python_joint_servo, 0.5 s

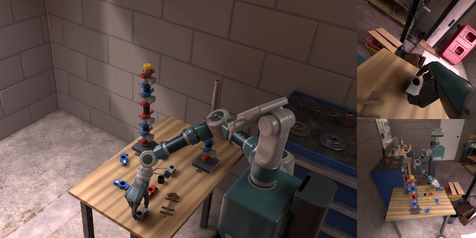R joints 81 31 -114 78 132 -45 -68, 515 -24 25, -13 0 -99, -3 100 0, 35, tips 15 13 124, 15 81 125, 6 45 63, -10 43 56, -22 42 51. Torso joints 646. Base. Camera -186 825 1248, 45 -69 -57, -81 -58 6
arm.servo_j([1.421, 0.536, -1.985, 1.355, 2.297, -0.787, -1.180])
arm.gripper.move(0.035)
arm.move_thumb(0.015, 0.013, 0.124)
arm.move_index(0.015, 0.081, 0.125)
arm.move_middle(0.006, 0.045, 0.063)
arm.move_ring(-0.010, 0.043, 0.056)
arm.move_little(-0.022, 0.042, 0.051)
torso.move(0.646)
base.move(0.000, 0.000, 0.000)

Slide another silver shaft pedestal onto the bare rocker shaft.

arm.servo_j([1.451, 0.547, -1.975, 1.376, 2.298, -0.812, -1.142])
arm.gripper.move(0.049)
arm.move_thumb(0.015, 0.001, 0.124)
arm.move_index(0.016, 0.092, 0.125)
arm.move_middle(0.006, 0.044, 0.069)
arm.move_ring(-0.010, 0.042, 0.058)
arm.move_little(-0.022, 0.042, 0.054)
